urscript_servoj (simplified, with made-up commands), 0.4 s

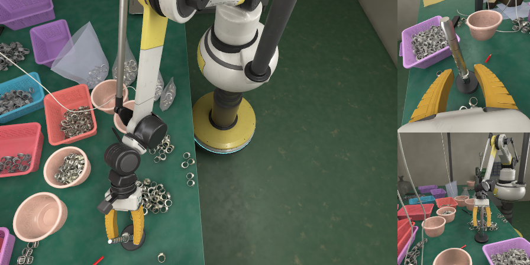R joints -52 63 150 30 48 -40, 440 672 81, 13 75 -64, 99 -17 0, 52. Torso joints 139. Camera 220 650 784, -3 -40 -92, -100 9 0
servoj([-0.9009, 1.0988, 2.6173, 0.5188, 0.8338, -0.7005])
rq_move(136)
set_torso([0.139])

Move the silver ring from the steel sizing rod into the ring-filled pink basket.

rq_move(216)
